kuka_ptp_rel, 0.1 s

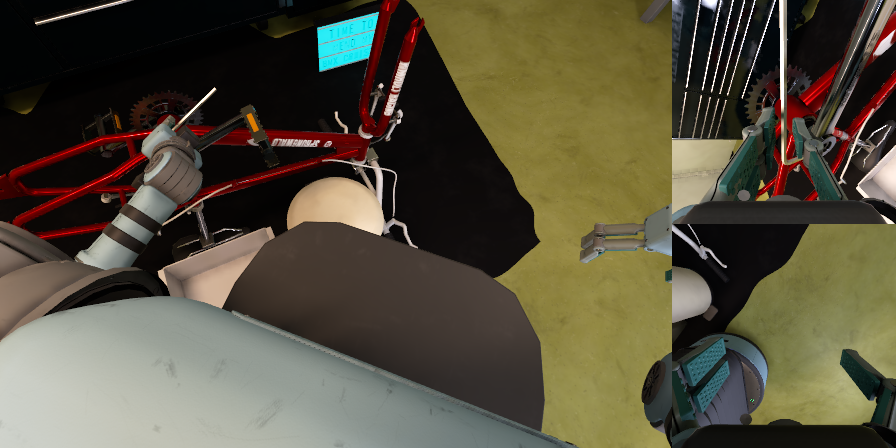R joints 31 24 83 22 -114 -3, 429 -354 629, 0 0 -100, 0 -100 0, 120. L joints -10 32 109 -21 -64 0, 399 484 633, 60 62 -51, -3 -62 -79, 20. Torso joints 133. Camera 78 22 1192, 40 15 -90, 35 -94 0

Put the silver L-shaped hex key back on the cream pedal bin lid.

; hold
